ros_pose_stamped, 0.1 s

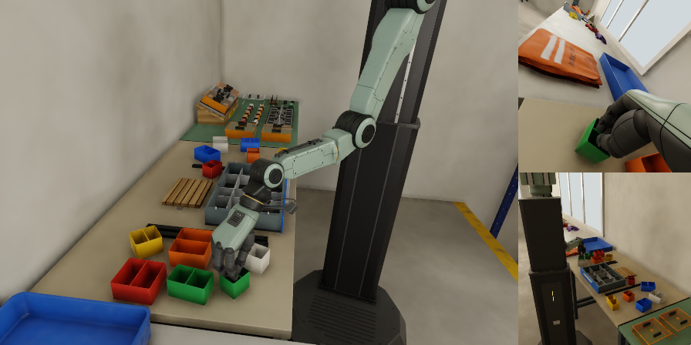R 620 -290 60, 5 -2 -100, 94 -34 5, 0, tips 20 48 147, 30 66 149, 8 66 149, -13 48 76. Base. Camera 1214 -26 653, -85 -30 -43, -35 94 4
pose: {position: {x: 0.6195, y: -0.2899, z: 0.0604}, orientation: {x: 0.820, y: 0.572, z: 0.014, w: 0.021}}
gripper: {position: 0.0000}
thumb: {thumb_x: 0.0196, thumb_y: 0.0483, thumb_z: 0.1474}
index: {index_x: 0.0304, index_y: 0.0659, index_z: 0.1493}
middle: {middle_x: 0.0077, middle_y: 0.0661, middle_z: 0.1487}
ring: {ring_x: -0.0134, ring_y: 0.0484, ring_z: 0.0756}
base: {forward: 0.0000, left: 0.0000, turn_left: 0.000}

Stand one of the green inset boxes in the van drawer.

pose: {position: {x: 0.6184, y: -0.2889, z: 0.0603}, orientation: {x: 0.820, y: 0.572, z: 0.012, w: 0.017}}
thumb: {thumb_x: 0.0205, thumb_y: 0.0588, thumb_z: 0.1434}
index: {index_x: 0.0291, index_y: 0.0600, index_z: 0.1473}
middle: {middle_x: 0.0077, middle_y: 0.0602, middle_z: 0.1468}
ring: {ring_x: -0.0134, ring_y: 0.0484, ring_z: 0.0726}
base: {forward: 0.0001, left: 0.0000, turn_left: 0.000}
